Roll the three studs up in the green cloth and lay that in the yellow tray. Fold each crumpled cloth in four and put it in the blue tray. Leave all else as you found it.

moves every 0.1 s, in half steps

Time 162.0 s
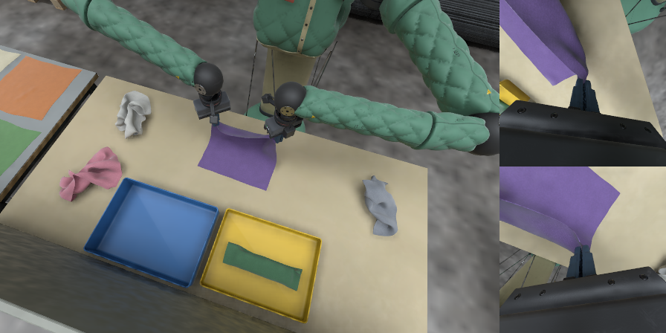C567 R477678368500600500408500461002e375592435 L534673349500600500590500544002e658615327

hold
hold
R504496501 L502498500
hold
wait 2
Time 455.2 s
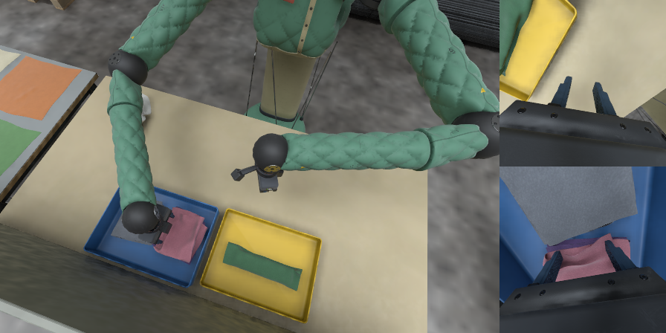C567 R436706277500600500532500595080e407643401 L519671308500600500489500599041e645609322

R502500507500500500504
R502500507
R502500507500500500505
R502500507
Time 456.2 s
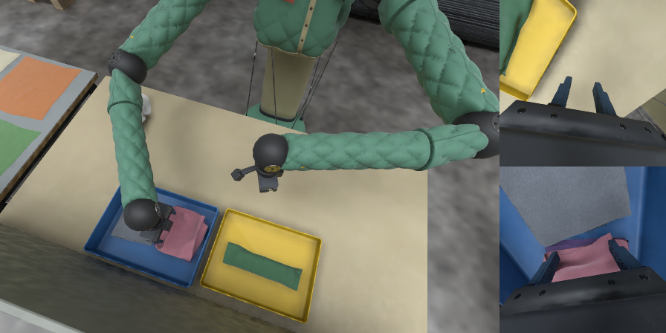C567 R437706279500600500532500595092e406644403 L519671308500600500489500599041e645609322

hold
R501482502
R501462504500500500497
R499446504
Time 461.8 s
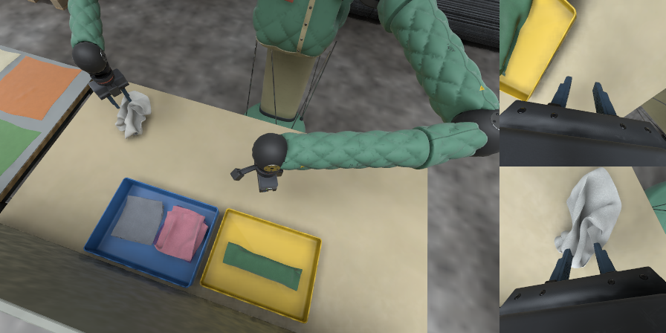C567 R384686396501600502575498567041e365607518 L519671308500600500489500599041e645609322

R511512505518490484500
R511514505523488481493
R513516505524486479500
R515518508524486479497
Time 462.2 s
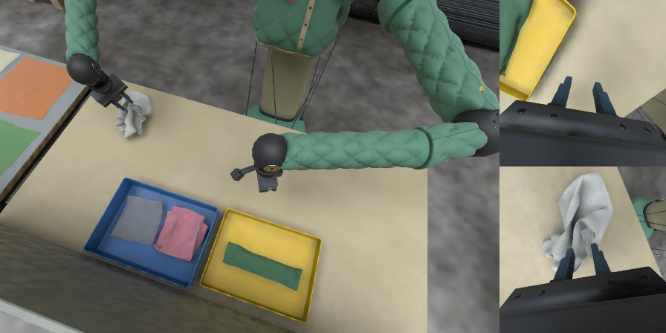C567 R386690396514597518567477571031e364612510 L519671308500600500489500599041e645609322

R513516507524488479500
R513514507521488481500
R511512507517490484500
R509508504512494486500
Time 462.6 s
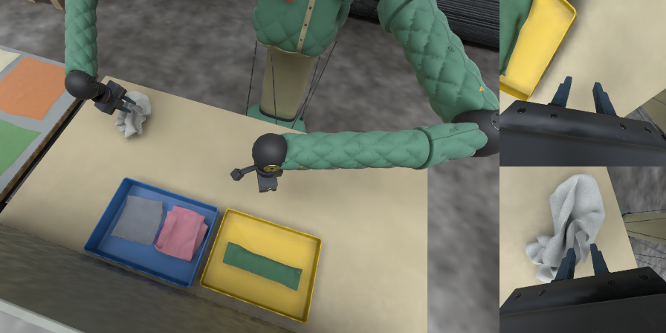C567 R388694398526590535555457571028e364618503 L519671308500600500489500599041e645609322

hold
R503498503502500499497
hold
hold
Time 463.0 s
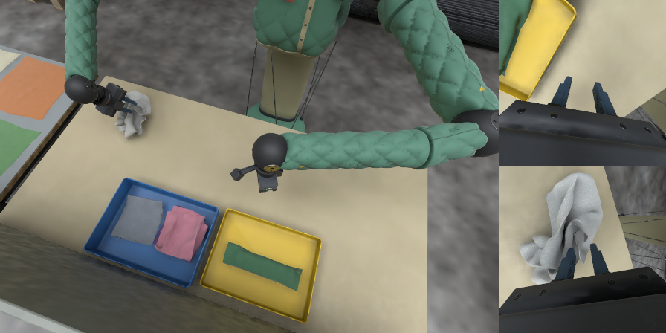C567 R389695398529588538553453570025e364619501 L519671308500600500489500599041e645609322

hold
hold
hold
R508498494504494509500
R516498487510488519500
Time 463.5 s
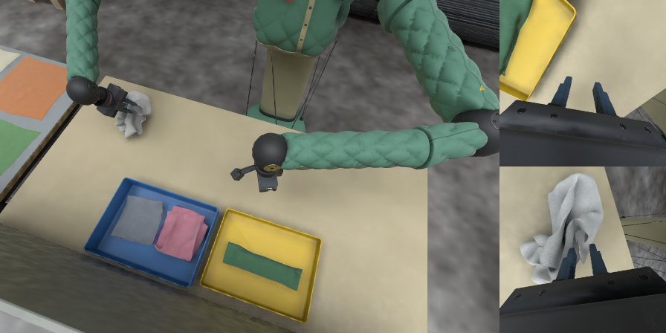C567 R390695397523589540553454571025e364620500 L519671308500600500489500599041e645609322

R523498481516484525500e504530429
R524498479518482527500
R524498479520482528500
R523498481518484525500e510524418
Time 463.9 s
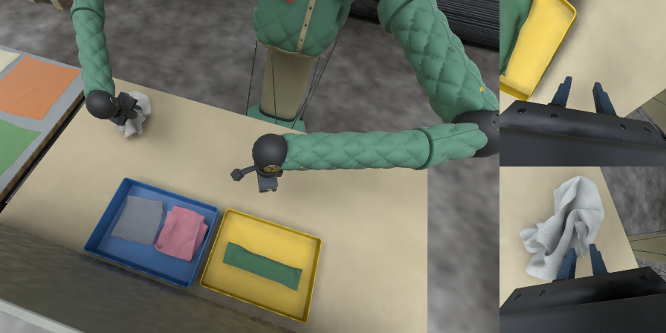C567 R394695392501584554553454571025e365626487 L519671308500600500489500599041e645609322

R518498486514488520500e507508430
R512498493509492513500e506498446
R505506503507494506500e503496466
R501512511501498502500
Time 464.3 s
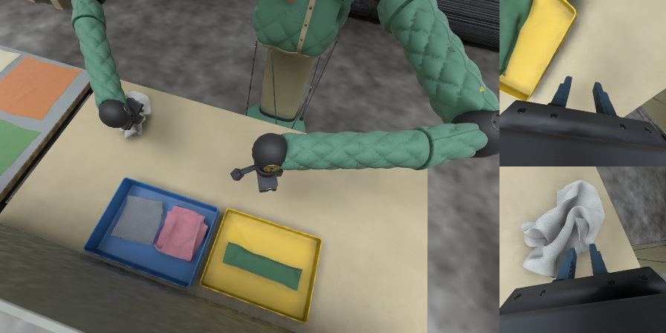C567 R396696391491580559553454571025e365625478 L519671308500600500489500599041e645609322

R499522518e500494494
R498526524e498484493
R498524522
R499518518
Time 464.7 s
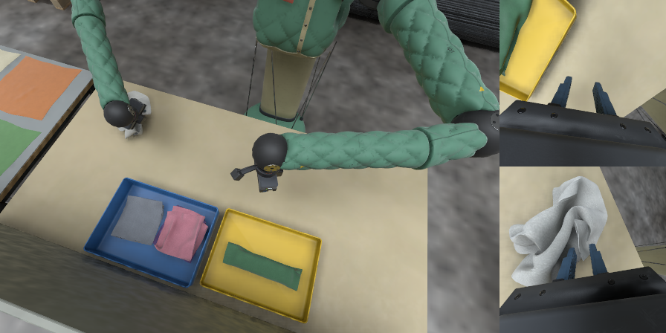C567 R395702395491580559553454571025e365622479 L519671308500600500489500599041e645609322

R501508511
hold
R502498500
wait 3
R502496500500500500495
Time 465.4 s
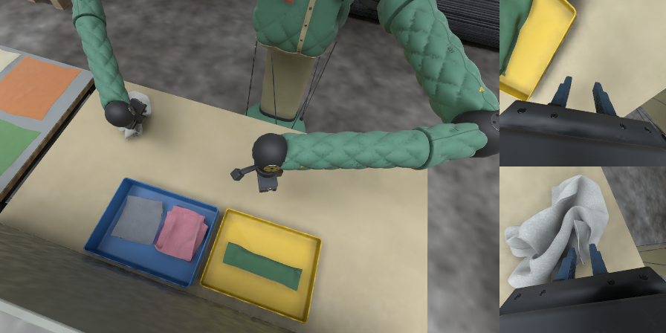C567 R395704396491581559553454571025e365622480 L519671308500600500489500599041e645609322

hold
hold
hold
R502496500500500500495
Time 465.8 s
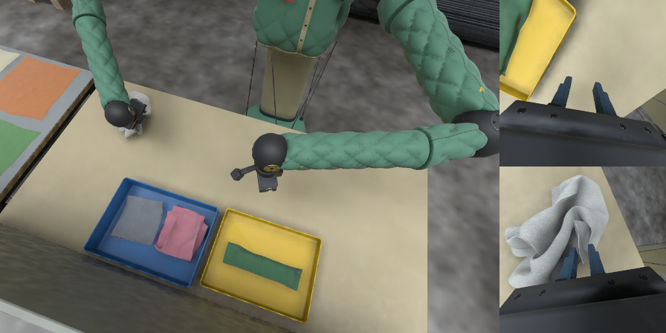C567 R395704396491581559553454571020e365622480 L519671308500600500489500599041e645609322

hold
R502498499500500500495
R500498498
hold
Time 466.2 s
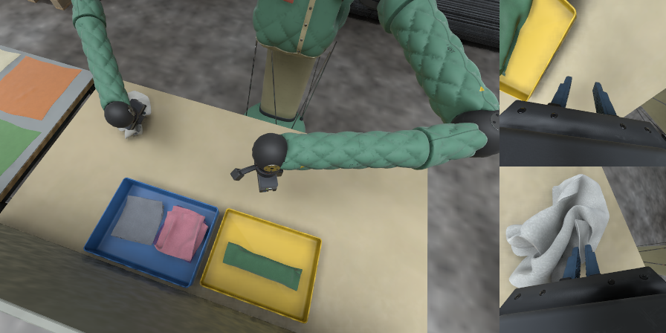C567 R395704396491580559553454571010e365622480 L519671308500600500489500599041e645609322

hold
R504496501500500502497
R502496500
hold
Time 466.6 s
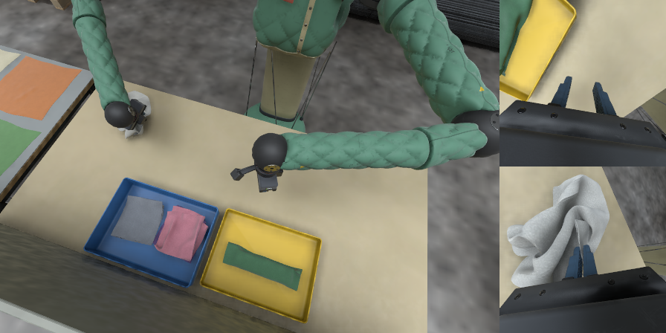C567 R395704396491580559553454571005e365622480 L519671308500600500489500599041e645609322

hold
R502496500500500500495
hold
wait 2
R502498500
